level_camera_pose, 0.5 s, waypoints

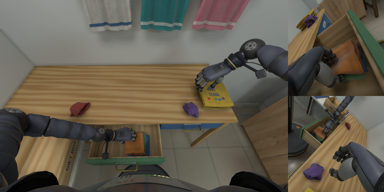R 300 451 367, 0 100 0, -99 0 -14, 28, tips 15 25 124, 21 68 125, 4 69 125, -12 68 122, -28 71 109. L -94 762 201, 14 99 3, -96 14 -24, 45, tips 15 -17 124, 21 -77 125, 4 -76 125, -13 -75 122, -28 -77 110. Base. Head 0 54. Camera 1465, 0 81 58, 100 0 0
R575613342500600500401500486028t500500500i500500500m500500500r500500500l500500500 L477690300514599503404514476045t500500500i500500500m500500500r500500500l500500500 B500500500 E500500

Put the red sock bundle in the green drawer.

R575613342500600500401500486029m500500499r500499499 L474690300514599503404514476044i500501500m500500501r500498500l501498499
